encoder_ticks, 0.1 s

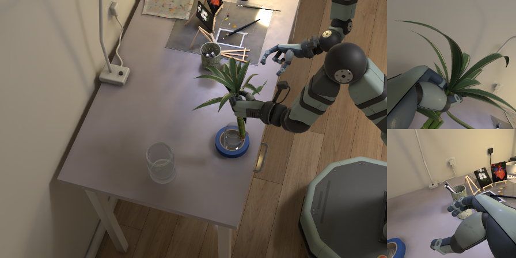R joints 102 37 15 128 -58 54 -26, 479 -123 148, 45 76 -47, 84 -54 -7, 57, tips 12 5 104, 20 74 105, 6 74 105, -9 34 56. L joints 141 -7 -8 130 -40 60 49, 546 106 304, 57 -76 -31, -80 -60 0, 0, tips 12 -34 104, 14 -43 105, 5 -37 55, -9 -35 48. Torso joints 726. Camera 345 965 1582, 19 -48 -86, -96 -29 -5
3206,2471,2222,3510,1386,2658,1756,57,12,5,104,20,74,105,6,74,105,-9,34,56,3651,1973,1961,3524,1596,2734,2607,0,12,-34,104,14,-43,105,5,-37,55,-9,-35,48,726

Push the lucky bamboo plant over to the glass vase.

3207,2472,2221,3510,1386,2658,1756,57,12,5,104,20,75,105,6,75,105,-9,34,56,3652,1972,1968,3518,1614,2732,2623,0,13,-37,103,14,-40,104,5,-37,56,-9,-35,49,726
